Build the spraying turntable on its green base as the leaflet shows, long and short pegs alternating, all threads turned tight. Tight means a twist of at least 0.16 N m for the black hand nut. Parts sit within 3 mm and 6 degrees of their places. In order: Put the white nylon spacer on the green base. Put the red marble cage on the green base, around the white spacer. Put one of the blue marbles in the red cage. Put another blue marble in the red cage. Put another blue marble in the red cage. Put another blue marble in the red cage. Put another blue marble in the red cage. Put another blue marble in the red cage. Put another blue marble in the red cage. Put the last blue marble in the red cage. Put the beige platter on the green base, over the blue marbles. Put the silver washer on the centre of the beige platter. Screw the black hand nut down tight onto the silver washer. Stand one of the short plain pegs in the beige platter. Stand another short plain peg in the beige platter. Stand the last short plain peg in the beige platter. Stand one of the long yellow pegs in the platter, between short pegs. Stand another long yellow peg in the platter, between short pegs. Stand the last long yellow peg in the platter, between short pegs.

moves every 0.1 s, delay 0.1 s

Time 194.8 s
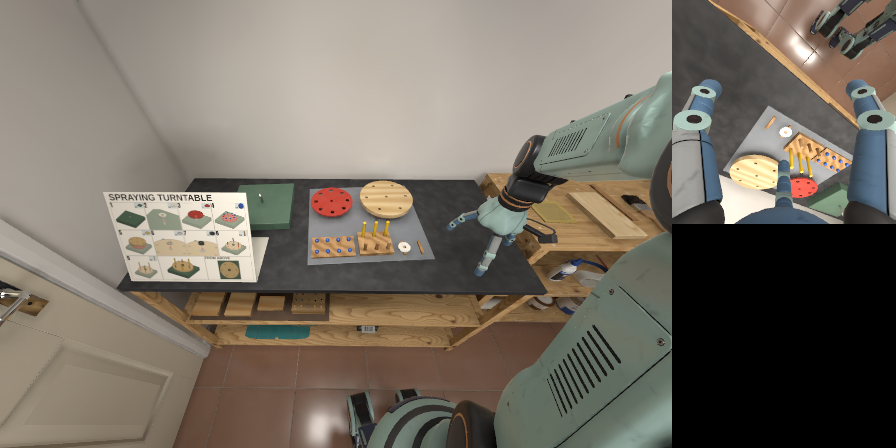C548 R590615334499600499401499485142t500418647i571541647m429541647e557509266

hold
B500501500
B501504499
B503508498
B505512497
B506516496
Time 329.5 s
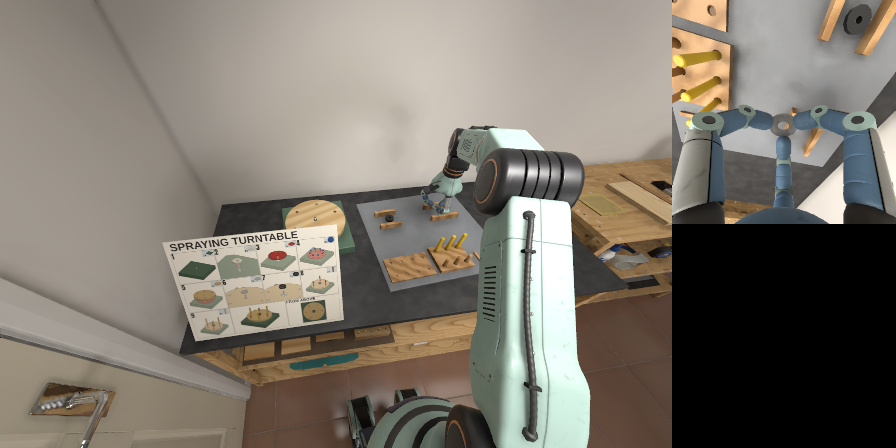C548 R586639394500600500503500600025t500479632i518510632m483510633e568550314

R446498497
R446500498
R445500498
R444500497
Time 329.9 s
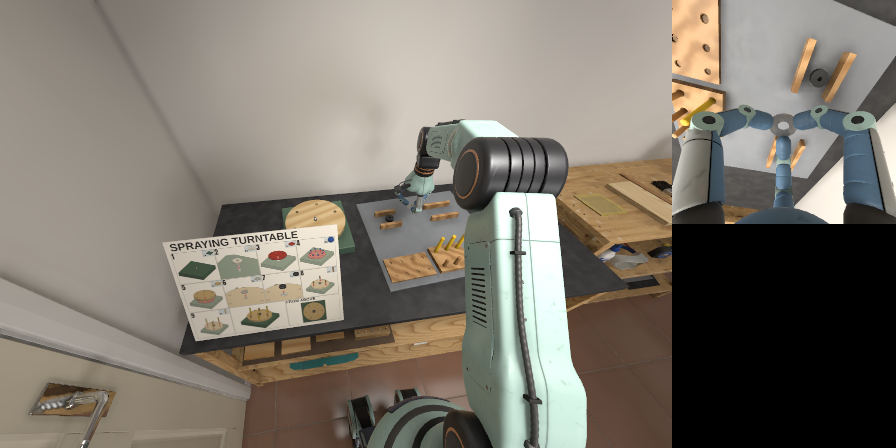C548 R562638393501600500503500600025t500479632i518510632m483510633e556544312

R446500497
R446500497
R446500498
R445500498
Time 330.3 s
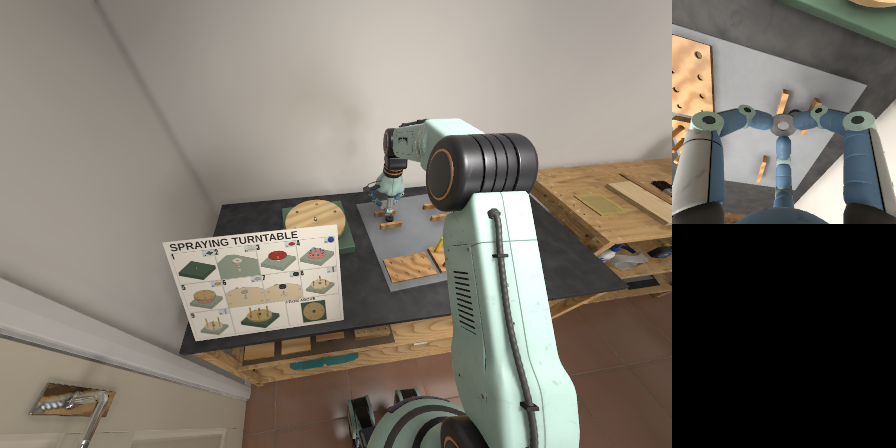C548 R538638391501600500503500600025t500479632i518510632m483510633e545543310

R446501498
R445500497
R446500498
R446500498
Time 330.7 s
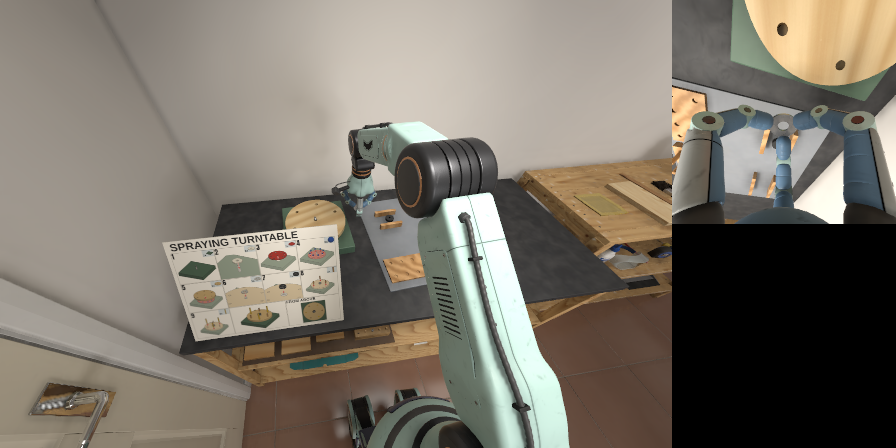C548 R514638390501600500503500600025t500479632i518510632m483510633e535545310

R446501497
R447500498
R451500498
R456500498
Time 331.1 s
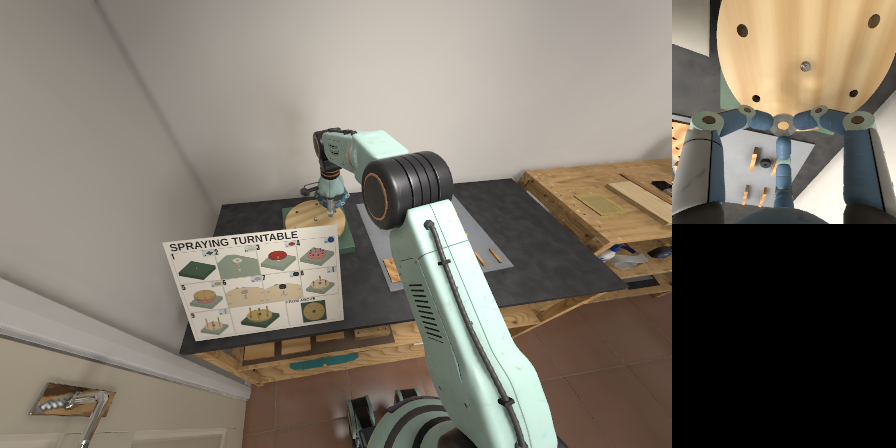C548 R490638389501600500503500600025t500479632i518510632m483510633e523551311

R468500499
R481500499
R491500499
hold
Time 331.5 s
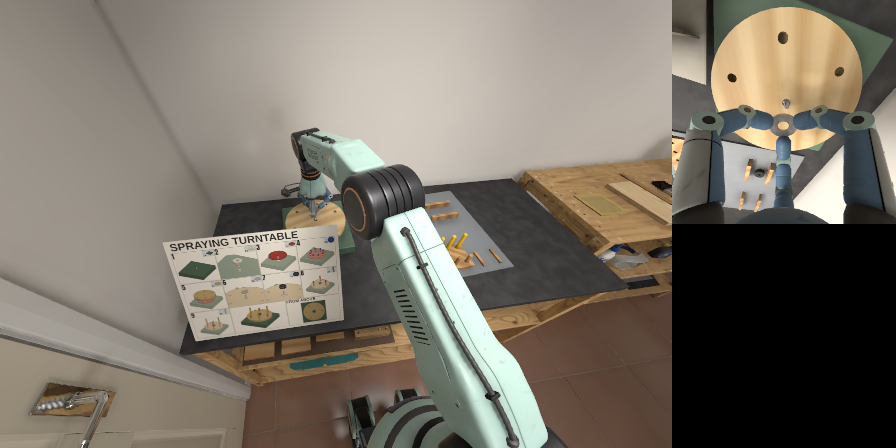C548 R478638388501600500503500600025t500479632i518510632m483510633e516557312

R500501500500500501500
hold
hold
hold
R500505501
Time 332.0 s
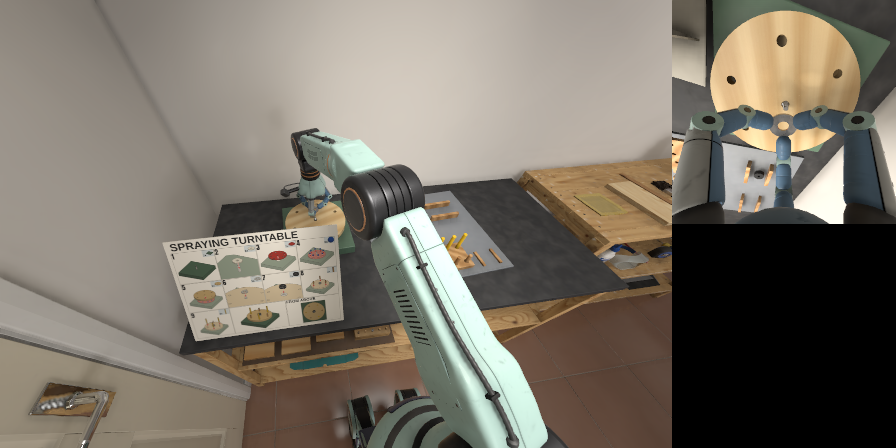C548 R478638388500600500503500600025t500479632i518510632m483510633e516557312

R499512502
R499519502
R499522502
R500519502
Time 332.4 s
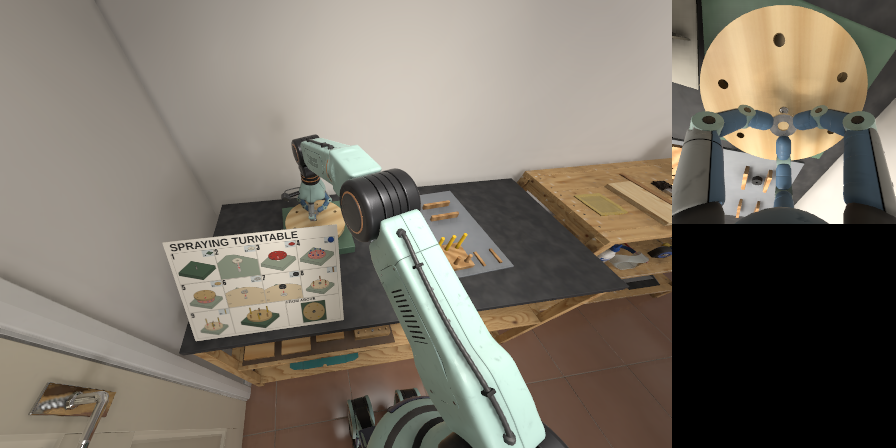C548 R477644389500600500503500600025t500479632i518510632m483510633e515560313

R500515500
R500512500
R500510500
hold
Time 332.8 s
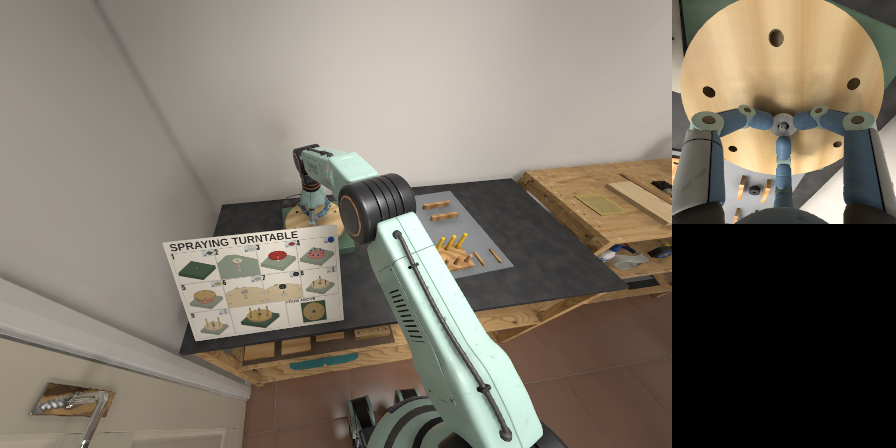C548 R477651389500600500503500600025t500479632i518510632m483510633e515563314

hold
R500500500
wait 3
R501500500
hold
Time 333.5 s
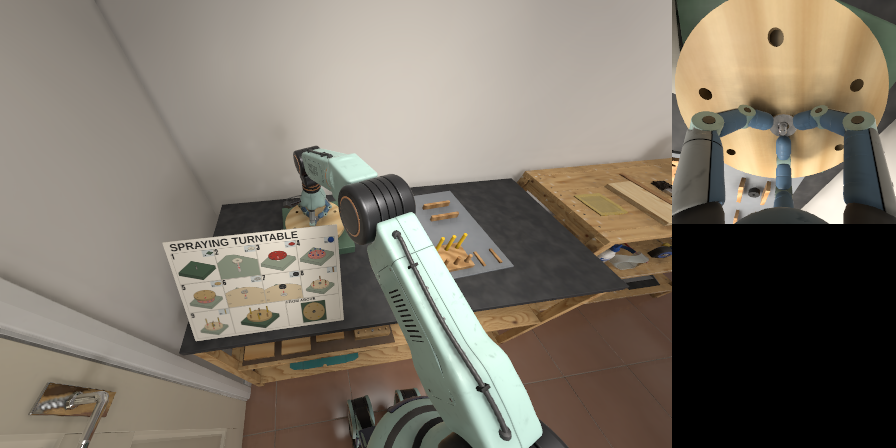C548 R477652389500600500503500600025t500479632i518510632m483510633e515563314

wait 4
Rt500501500i497499499m503499499
Rt500501500i499500500m501500500
Rt500498500i502501500m498501500
Rt500495500i504502500m496502500
Rt500492500i508504500m492505500
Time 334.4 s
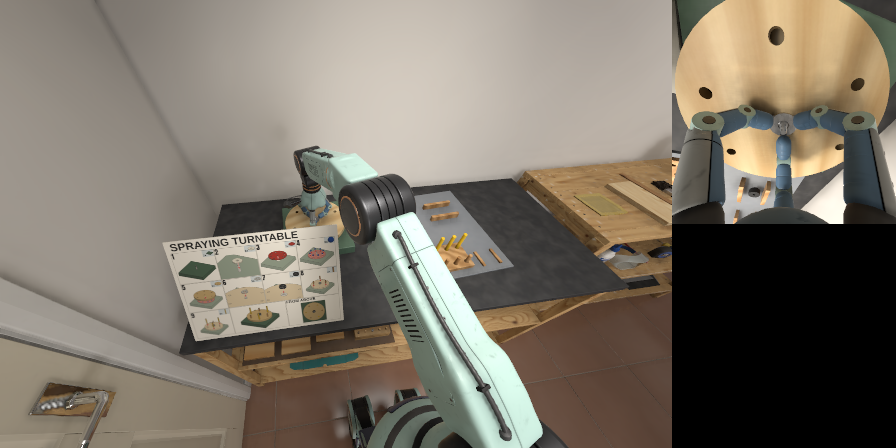C548 R478652389500600500503500600027t500478632i518510633m482510633e515563314

Rt500494500i506504500
Rt500497500
hold
hold
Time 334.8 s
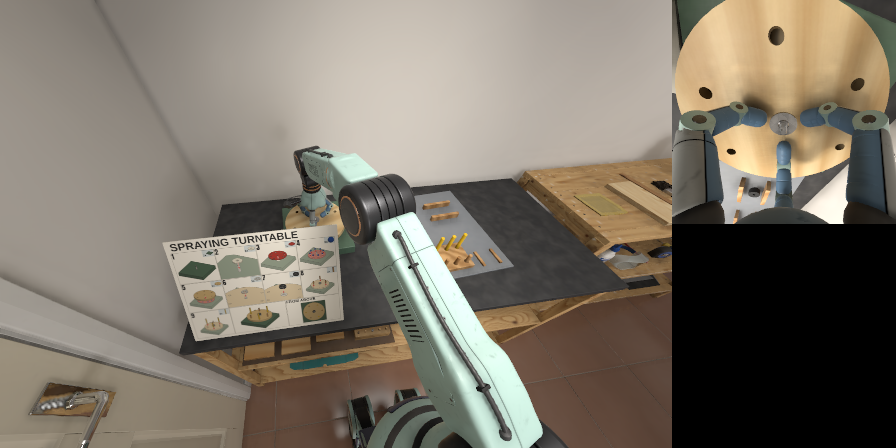C548 R478652389500600500503500600042t500471632i525514633m475515633e515563314

hold
R500494500
R500487500
R500479500
R500474500
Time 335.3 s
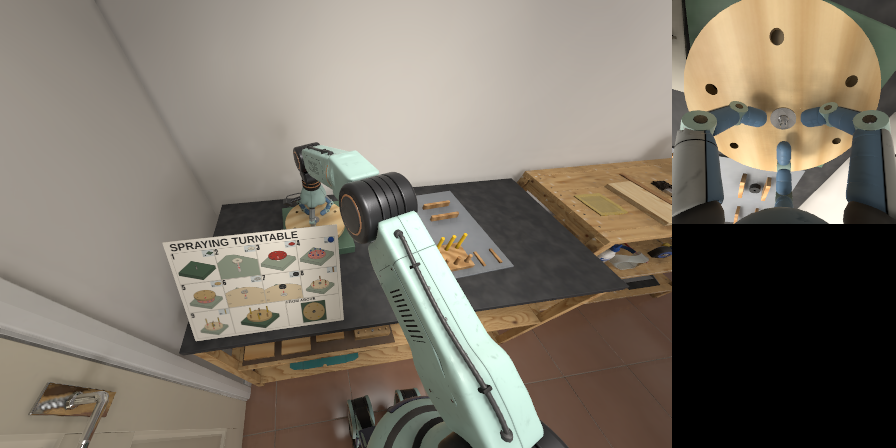C548 R478648389500600500503500600042t500471633i525514633m475515633e515562314

R500477500
R500485499
R500492500
hold
